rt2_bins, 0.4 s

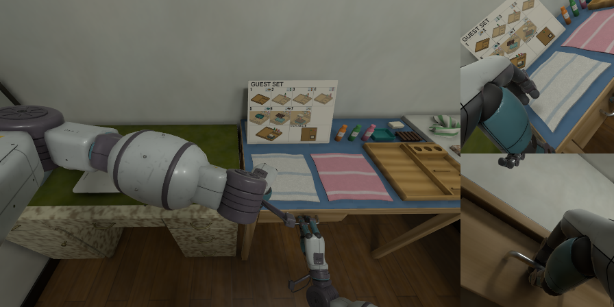R 536 -293 674, 97 1 -23, 23 -1 97, 0, tips 20 50 153, 29 62 154, 6 61 152. L 525 -101 893, 13 -6 -99, -90 40 -15, 84, tips 21 -6 153, 30 -110 155, 5 -110 154. Base. Head 0 46. Camera 215 0 1398, 70 0 -72, 0 -100 0

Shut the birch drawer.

0 134 128 129 128 128 128 254 128 128 128 128 128 128 128 128 128 128 128 128 128 128 128 75 128 128 128 128 128 128 128 128 128 128 128 128 128 128
